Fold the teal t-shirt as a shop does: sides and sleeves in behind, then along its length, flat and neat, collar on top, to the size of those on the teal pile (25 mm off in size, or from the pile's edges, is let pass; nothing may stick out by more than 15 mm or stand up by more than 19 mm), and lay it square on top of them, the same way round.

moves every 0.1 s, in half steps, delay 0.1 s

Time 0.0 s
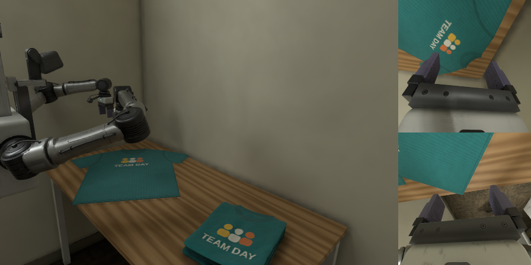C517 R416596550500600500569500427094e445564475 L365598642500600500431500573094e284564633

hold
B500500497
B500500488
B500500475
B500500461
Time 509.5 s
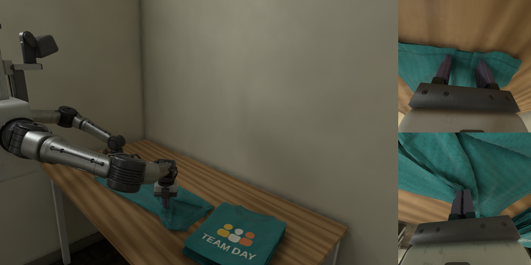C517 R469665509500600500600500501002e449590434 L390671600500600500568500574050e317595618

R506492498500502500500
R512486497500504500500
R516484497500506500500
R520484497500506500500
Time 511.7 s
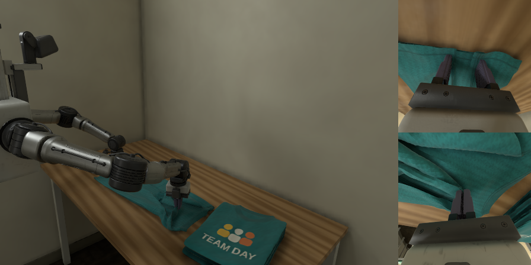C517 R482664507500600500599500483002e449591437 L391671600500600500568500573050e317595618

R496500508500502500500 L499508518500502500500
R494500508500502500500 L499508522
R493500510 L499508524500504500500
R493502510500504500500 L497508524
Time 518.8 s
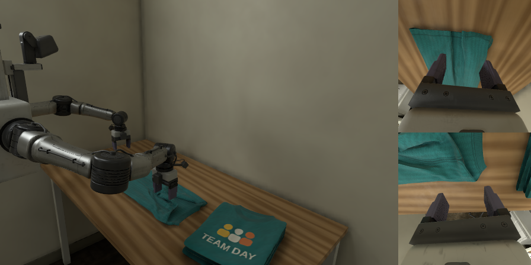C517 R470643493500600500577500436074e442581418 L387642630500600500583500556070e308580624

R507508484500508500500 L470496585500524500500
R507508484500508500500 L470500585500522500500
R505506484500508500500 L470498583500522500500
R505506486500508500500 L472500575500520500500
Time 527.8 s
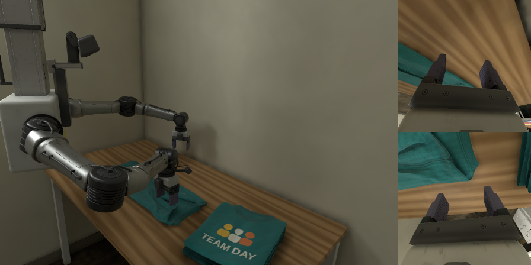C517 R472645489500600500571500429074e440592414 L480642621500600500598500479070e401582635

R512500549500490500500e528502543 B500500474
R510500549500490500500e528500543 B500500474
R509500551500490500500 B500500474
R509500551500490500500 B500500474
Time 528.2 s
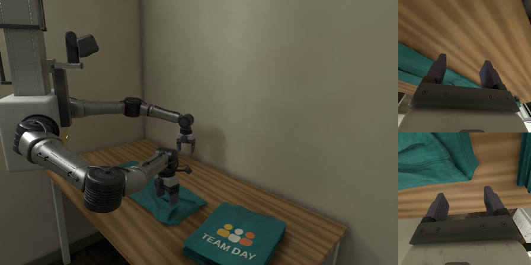C517 R472645489500600500571500430074e438593415 L487642612500600500596500472070e410582630

R509500551500490500500 B500500474
R510500549500490500500 B500500474
R510500549500490500500 B500500475
R510498549500490500500 B500500475
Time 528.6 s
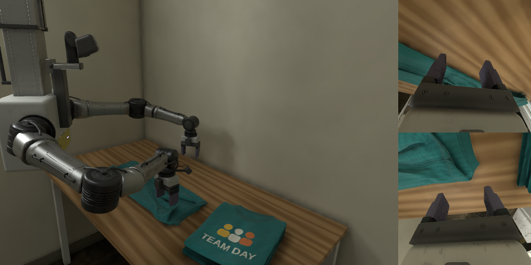C517 R472645489500600500571500429074e435594416 L493642600500600500594500465070e418582624

R510498549500490498500 B500500475
R510500547500490498500 B500500475
R510500545500490500500 B500500476
R510500545500490500500 B500500476
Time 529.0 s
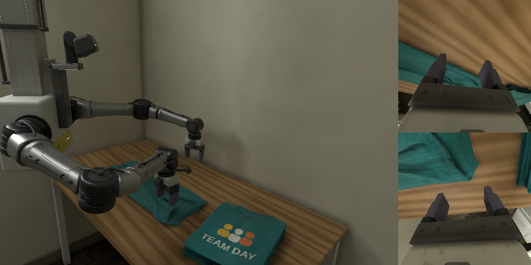C517 R472645489500600500571500429074e432595418 L499642586500600500590500457070e425582618

R510500547500490500500 B500500476
R508500544500490500500 B500500476
R508500542500492500500e518496535 B500500477
R508500542500492500500e518494535 B500500478
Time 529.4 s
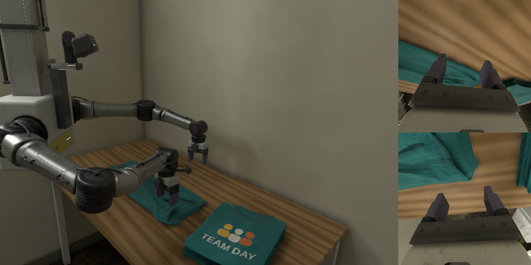C517 R472645489500600500571500430074e430595419 L503642576500600500588500452070e432582611

R508500542500492500500 B500500479
R508500540502490500500 B500500479
R508500538500490500500 B500500479
R508500538500492500500 B500500480
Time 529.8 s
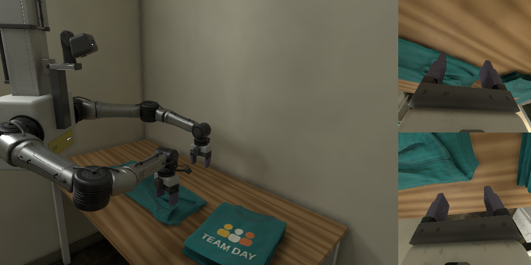C517 R472645489500600500571500430074e427595421 L507642564500600500584500446070e437581605

R508500538500494500500 B500500480
R508500536500492500500 B500500481
R508500534500492500500 B500500482
R506500532500494500500 B500500482
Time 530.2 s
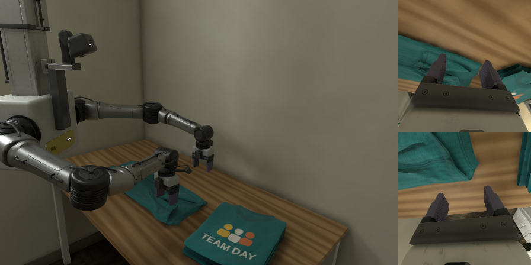C517 R472645489500600500571500430074e425596423 L509642556500600500581500442070e442581599

R506500532500494500500 B500500483
R506500532500492500500 B500500484
R506500530500494498500 B500500484
R505500528500494498500 B500500485
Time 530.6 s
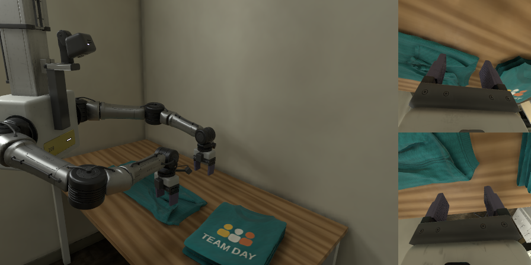C517 R472645489500600500571500430074e422596424 L510642547500600500578500438070e446581594

R505500526500494500500 B500500486
R507500526500494500500 B500500487
R507500524500496500500 B500500487
R505500522500496500500 B500500488
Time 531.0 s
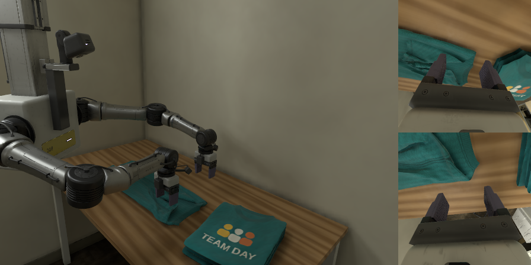C517 R472645489500600500571500429074e421596425 L511642539500600500575500434070e448581589

R503500520500496500500 B500500489
R503500518500496500500 B500500490
R503500518500496500500 B500500491
R503500516500496500500 B500500491
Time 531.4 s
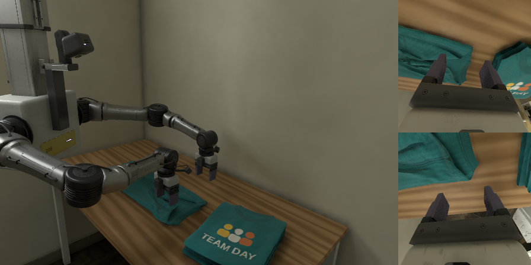C517 R472645489500600500571500429074e419596426 L512642534500600500573500432070e450581586

R503500514e505492510 B500500492
R503500512500498500500 B500500493
R503498510500498500500 B500500495
R501500510500498500500 B500500495
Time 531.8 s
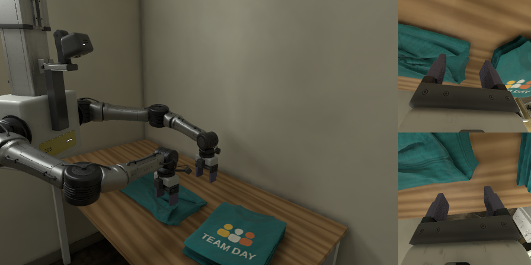C517 R472645489500600500571500429074e418595427 L512642530500600500572500431070e452582584

R502500508500498500500 B500500496
R502500506 B500500497
B500500498
R500500504
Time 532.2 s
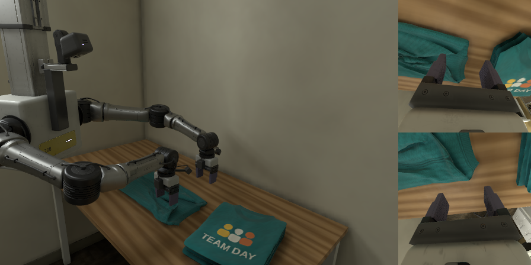C517 R472645489500600500571500429074e418595427 L512642529500600500571500430070e452582583

hold
hold
hold
L496500504500498500496
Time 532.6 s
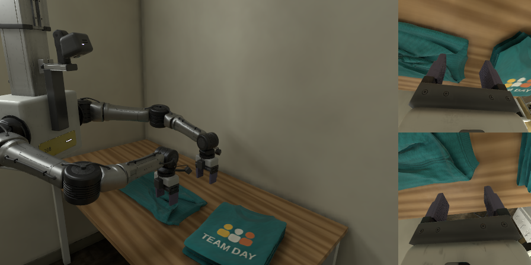C517 R472645489500600500571500429074e418595428 L512642528500600500571500430070e452582582

L492500508500494500500
L483500513500488500500
L475500519500482500500
L465500526500474500496
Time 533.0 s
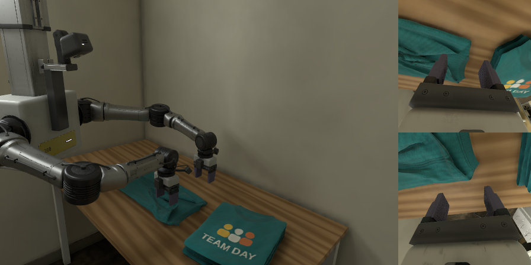C517 R472645489500600500571500429074e418595428 L509642531500600500577500436066e452581588

L456500530500470500500
L452502532500466500496
L450502530500464500500
L451504528500462502496e485492551
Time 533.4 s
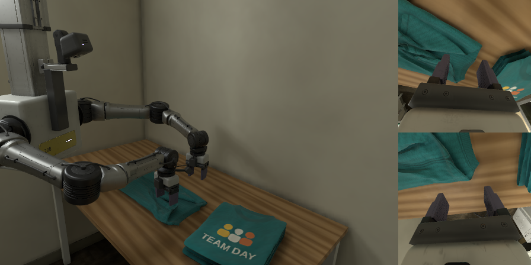C517 R472645489500600500571500429074e418595428 L499642537500600500590500456058e449580600

L451504526500462502500e483490549
L451506524500462500496e484494545
L451506522500464500500
L453510518500464502500
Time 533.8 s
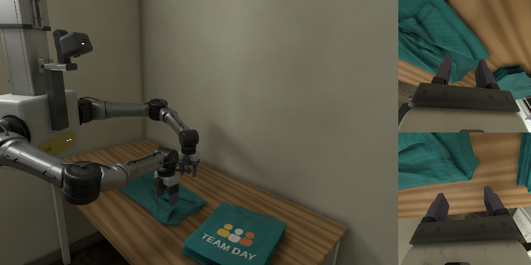C517 R472645489500600500571500429074e418595428 L489643543501600500598499482050e446579610

L453510516500462502500
L453510512500462500500
L455510510500464500500
L456510508500464500500
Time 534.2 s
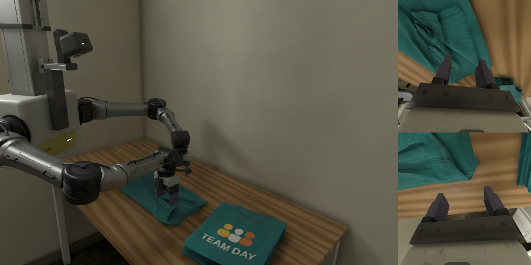C517 R472645489500600500571500429074e418595428 L479645545500600500600500509050e443580616

L456512506500462500500
L456514502500462502500e493498514
L456514500500462502500e496502508
L458514496500462500500e496504508
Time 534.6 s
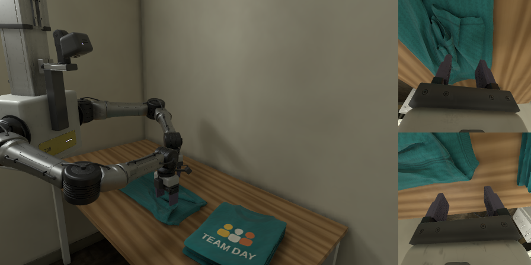C517 R471645489500600500571500429074e418595428 L470648546500600500593500536050e441581620

L458516494500464500500e496512506
L458518492500464500500e498512502
L462516490500466500500
L468514490500472500500
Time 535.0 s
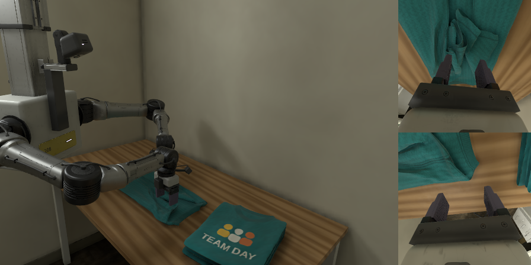C517 R471645489500600500571500429074e418595428 L460651544500600500579500561050e441583620

L476512491500478500500
L484508493500486502500
L490504495500492502500
L496502498500496500500
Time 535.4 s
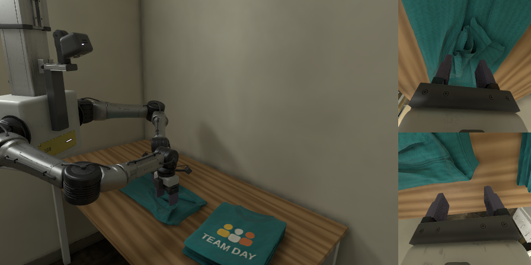C517 R471645489500600500571500429074e418595428 L457653543500600500573500568050e441584620

hold
hold
L502502496500500500496
L504506492500502500500
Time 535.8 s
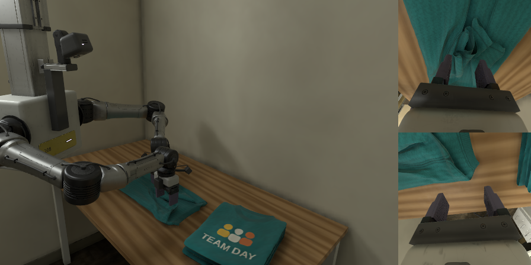C517 R471645489500600500571500429074e418595428 L457653542500600500573500569050e441585619

L507514482500504500500
L507522476500504500500
L507526474500504500496
L507530476500506500500
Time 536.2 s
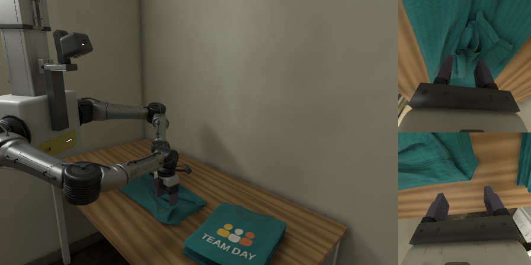C517 R472645489500600500571500429074e418595428 L459657538500600500574500567043e443587615

L507532480500506500496
L507534484500506500500
L505532490500506500496
L502530494
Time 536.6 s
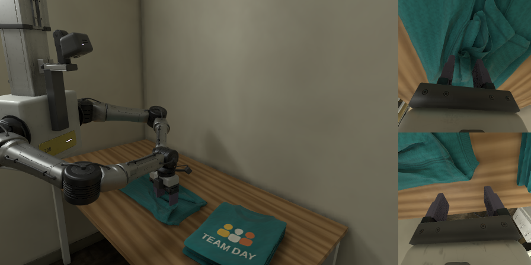C517 R472645489500600500571500429074e418595428 L460665535500600500578500563035e445591610

L500522496500502500497
L500514498500502500500
L500506500
hold
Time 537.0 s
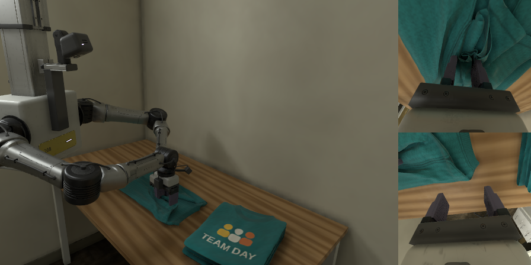C517 R472645489500600500571500429074e418595428 L460668534500600500578500562032e445593609

L500500500
L500500500500500500496
hold
L500500500500500500496
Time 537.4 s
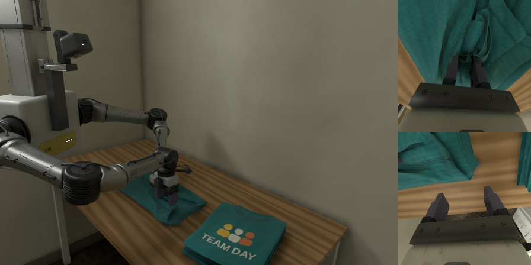C517 R472645489500600500571500429074e418595428 L460668534500600500578500562028e445593609

hold
L500500500500500500496
hold
L500500500500500500496
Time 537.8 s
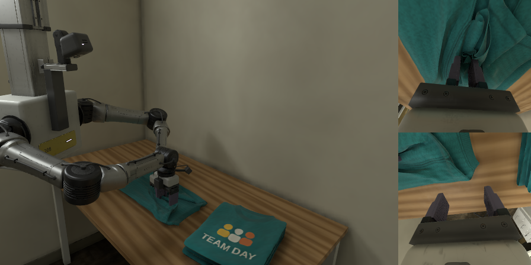C517 R472645489500600500571500429074e418595428 L460668534500600500578500562020e445593609

hold
L500500500500500500496
hold
L500500500500500500497
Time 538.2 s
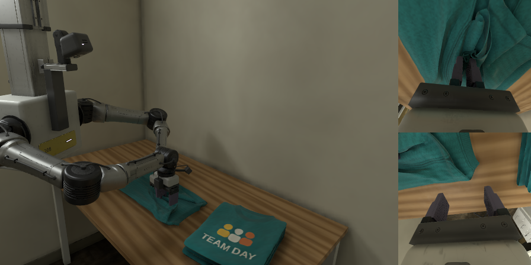C517 R472645489500600500571500429074e418595428 L460668534500600500578500562012e445593609

hold
L500500500500500500497
hold
hold
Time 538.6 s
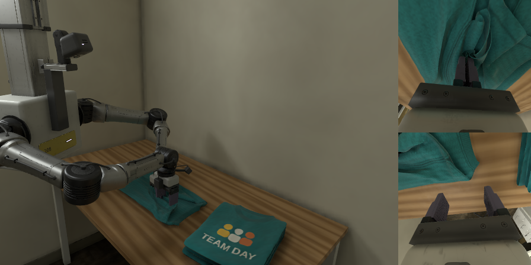C517 R472645489500600500571500429074e418595428 L460668534500600500578500562004e445593609

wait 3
L502496500
L502490500500498498500
L504480500500496496500
L504474500502494496500e504480498
L504470498504492498500
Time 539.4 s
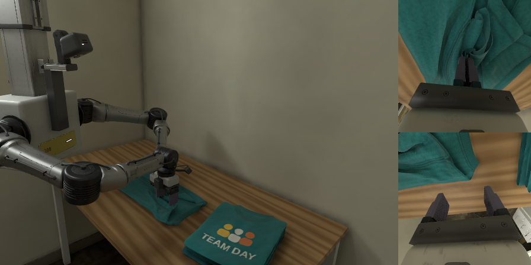C517 R471645489500600500571500429074e418595428 L461665534501600501577498564004e445591610

L502472494504490496500
L497478490504486494500
L491484484508482492500
L487490477512478491500
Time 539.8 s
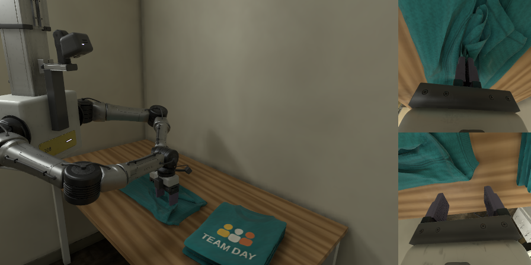C517 R472645489500600500571500429074e418595428 L460660533504600504571494570004e446588607

L483498473513472489500
L481506475515472489500
L481512479515474489500
L483516481514478491500
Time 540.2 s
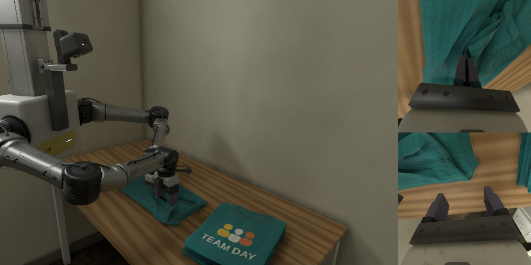C517 R471645489500600500571500429074e418595428 L457660527511598517553480582004e449590597

L485520483514478493500
L485522487514480493500
L487522489512482493500
L490516493508488494500e504506470
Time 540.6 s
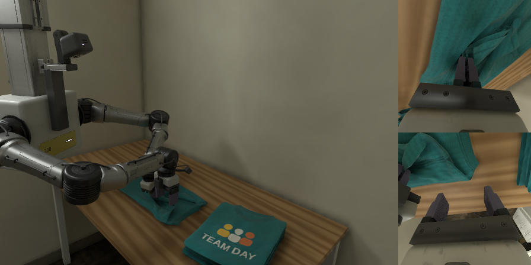C517 R472645489500600500571500429074e418595428 L454664525513595528541470586004e450593588

L494510496506492498500
hold
hold
hold
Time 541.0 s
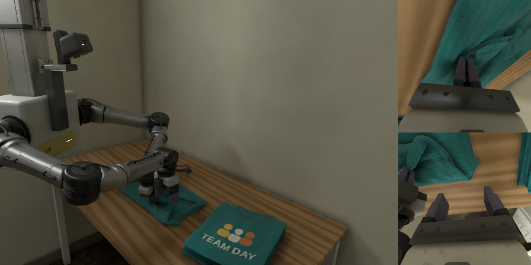C517 R472645489500600500571500429074e418595428 L453666524513594532536466587004e451593586

L498504500500502500500
L496508500500504500500
L494512500500506500500
L494510500500504500513
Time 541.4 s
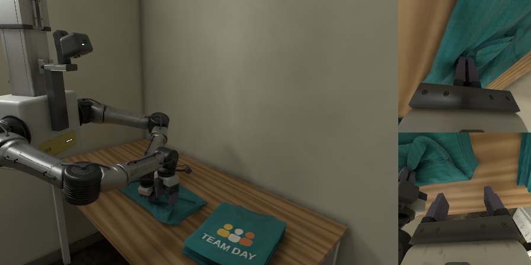C517 R472645489500600500571500429074e418595428 L452667524513594531538466586004e451594586

L496506500
hold
hold
hold
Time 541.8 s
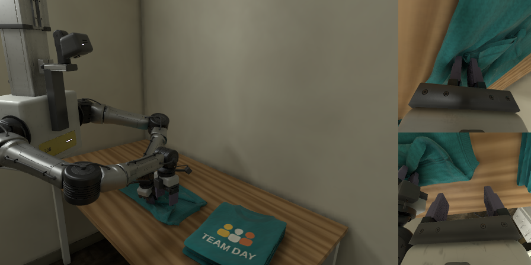C517 R472645489500600500571500429074e418595428 L452668524514594531539466586016e450595585

L496498498
L494494496
L496492496500502500500
L498492498498502500500
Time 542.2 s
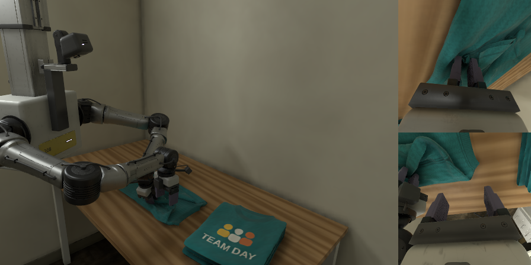C517 R471645489500600500571500429074e418595428 L451667523514594531539466585016e451594585

L500486498
L500480500496502502500
L500472502494504502500
L500466504494504504500
